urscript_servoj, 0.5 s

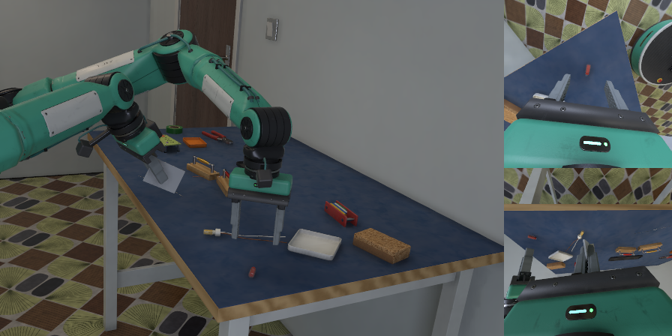R joints 100 -6 -81 91 -97 68 -148, 467 285 149, 19 51 -84, -93 36 1, 2. L joints -58 146 50 77 120 -77 140, 695 291 87, 0 0 -100, -94 -34 0, 68. Torso joints 442. Camera 1106 -526 511, -44 84 -31, 87 49 9
servoj([1.7507, -0.1042, -1.4214, 1.5952, -1.6845, 1.1890, -2.5808]) # right
rq_move(250) # right
servoj([-1.0208, 2.5558, 0.8710, 1.3413, 2.1022, -1.3414, 2.4473]) # left
rq_move(98) # left
set_torso([0.442])

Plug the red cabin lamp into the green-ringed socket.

servoj([1.8031, -0.1117, -1.3658, 1.5519, -1.6240, 1.2367, -2.6130]) # right
rq_move(255) # right
servoj([-1.0151, 2.5577, 0.8751, 1.3362, 2.1056, -1.3516, 2.4456]) # left
set_torso([0.400])
